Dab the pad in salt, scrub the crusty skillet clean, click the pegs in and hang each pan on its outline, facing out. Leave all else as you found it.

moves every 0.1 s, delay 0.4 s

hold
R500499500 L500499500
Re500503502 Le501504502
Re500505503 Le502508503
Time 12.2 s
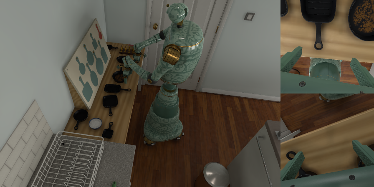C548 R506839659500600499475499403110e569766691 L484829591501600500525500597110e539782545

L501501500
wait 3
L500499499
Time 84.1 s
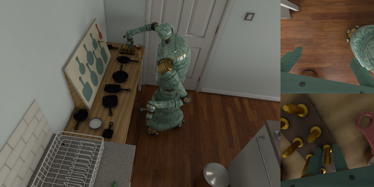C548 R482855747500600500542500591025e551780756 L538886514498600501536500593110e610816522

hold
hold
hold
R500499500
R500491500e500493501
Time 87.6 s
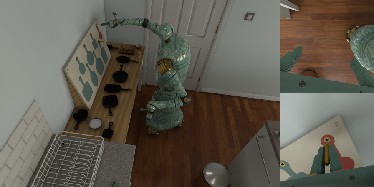C548 R414755706404526513521528594011e523761738 L538886514498600501536500593110e610817522

hold
R493502501
R486503501
R483504501500500501500
R484504501
R485504501
R487503502
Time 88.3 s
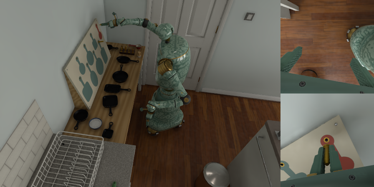C548 R412756706405527513521528594011e522762736 L538886514498600501536500593110e610817522

R489502501
R489503502
R484505503
R481506503
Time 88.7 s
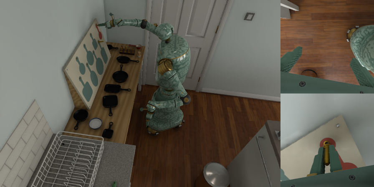C548 R405757707404526513521528594011e519762732 L538886514498600501536500593110e610817522

R488504502
R498501500500500500500
hold
hold
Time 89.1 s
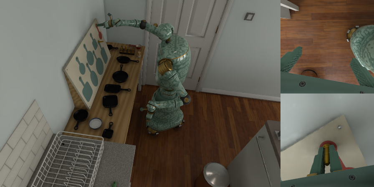C548 R401758707404526513520529594011e517762730 L539886513498600501536500593110e610817522

hold
hold
R498501500
R499501500
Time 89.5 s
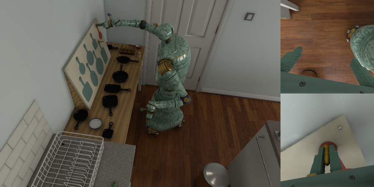C548 R401758707404526513520529594011e517762730 L539886514498600501536500593110e610817522

R500501500
R496502501
R487505502
R484505503
R490504503500501500500
R494503502
hold
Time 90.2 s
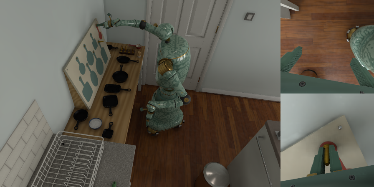C548 R401758707404526513520529594011e516762729 L539886513498600501536500593110e610817522

hold
hold
hold
R497502501
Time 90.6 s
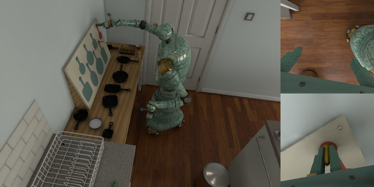C548 R401758707404526513520529594011e516762729 L539886513498600501536500593110e610817522

R499502501
R489504502
R479507503
R484506503
R492504503
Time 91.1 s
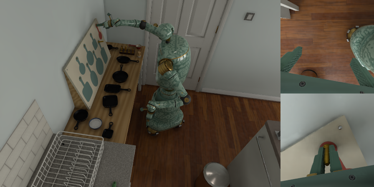C548 R401758707404526513520529594011e517762730 L538886513498600501536500593110e610817522

R494503502
R494503502
hold
hold
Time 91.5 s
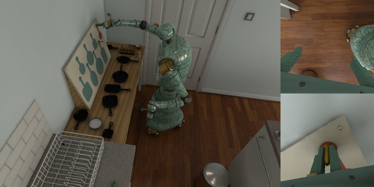C548 R401758707404526513520529594011e517763729 L539886513498600501536500593110e610817522

R497502501
R498502500
R486505502
R474508504
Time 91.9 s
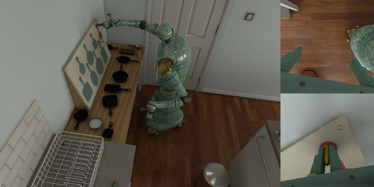C548 R401758707404526513520529594011e516763729 L539886513498600501536500593110e610817522

R481507504
R490507501500500499500 B500500500
R490507501
hold
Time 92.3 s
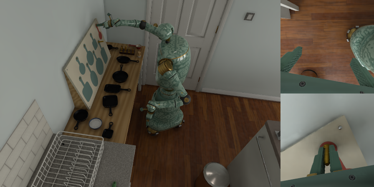C548 R401758707404526512520529594011e515763728 L539885514497600501536500593110e610817522

hold
hold
R490507502
R491507502
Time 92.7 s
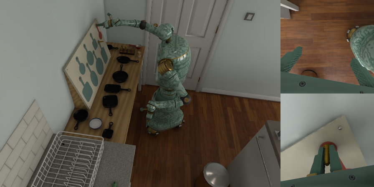C548 R401758707404526512520529594011e516763729 L539886514498600501536500593110e610817522

R492507502
hold
R493506501
R494506501500501499500
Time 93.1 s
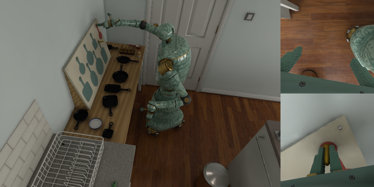C548 R401758707404526512520529594011e516763729 L539886513498600501536500593110e610817522

R491507502500502499500
R475512504
R463515506
R491507501500500499500 B500500500
R490508500 B501500500
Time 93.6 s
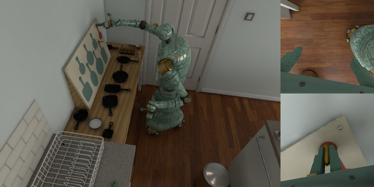C548 R401758707404526512520529594011e516763729 L539886514498600501536500593110e610817522

hold
hold
hold
R490507500
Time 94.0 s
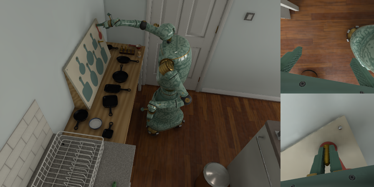C548 R401758707404526512520529594011e516763729 L539885514497600501536500593110e610817522

R491507500
hold
hold
R490507500500500499514
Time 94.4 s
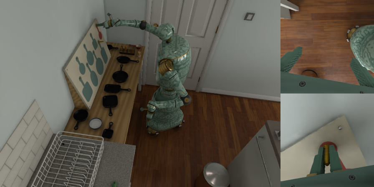C548 R401758707404526512520529594011e516763729 L539885514498600501536500593110e610817522

R489508500
hold
R498501501
hold
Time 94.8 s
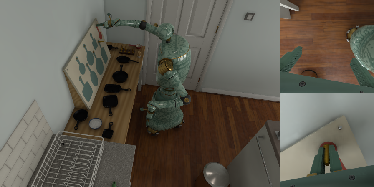C548 R400758707404526512520529594025e516763729 L539886514498600501536500593110e610817522

hold
hold
hold
R501498502
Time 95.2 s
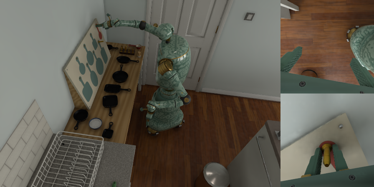C548 R399760707404526512519529594025e516763728 L538886514498600501536500593110e610817522

R504495502500501501475
R505495501
hold
R501499500
hold
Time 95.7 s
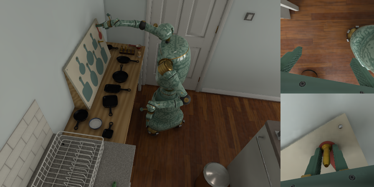C548 R400759707404526512520528594025e517763729 L538886514498600501536500593110e610817522

hold
hold
hold
hold
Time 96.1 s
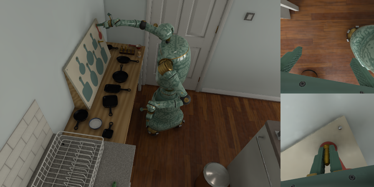C548 R401758707404526512520529594011e517763730 L538886514498600501536500593110e610817522

hold
R500501501
R501500501
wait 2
R500500501500500499514
R498501502
hold
R501499499
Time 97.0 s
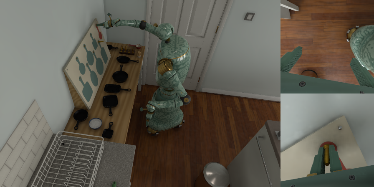C548 R401758707404525512520529594011e517763730 L538886514498600501536500593110e610817522

R510497498
R521494497
R536491496
R545492496500500498500
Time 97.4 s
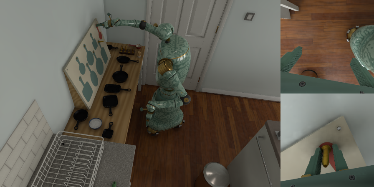C548 R400758708404526512520529594025e517763730 L538886514498600501536500593110e610817522

R547508505499500492500
R544526514498500485500
R539537520497500481500
R535540522497500480500
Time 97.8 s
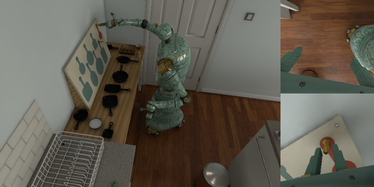C548 R414756706405527512520528594025e524763738 L538886514498600501536500593110e610817522

R532540523498500480500
R530540523498500480500
R528540523497500479500
R527541523497500479500
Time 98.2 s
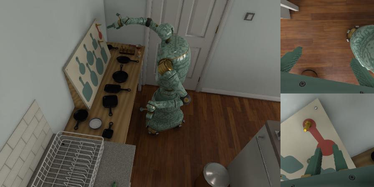C548 R431769713413549511527526593025e534763748 L538886514498600501536500593110e610817522

R526541523497500480500
R524541523498500480500e509501505
R523542524498500480500
R523542523497500480500
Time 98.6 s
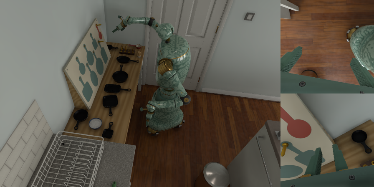C548 R443786723431572509533521592025e542765752 L538886514498600501536500593110e610817522

R523545523497500480500
R523547524498500480500
R523548523498500481500
R523548522498500481500
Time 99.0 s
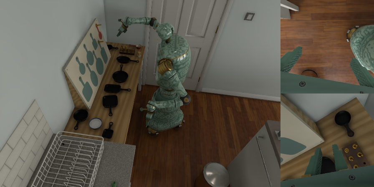C548 R453803733454589506538514592025e545767754 L538886514498600501536500593110e610816522

R522546520498500482500
R520542518499501485500
R517534514499501488500
R512523510499500492500
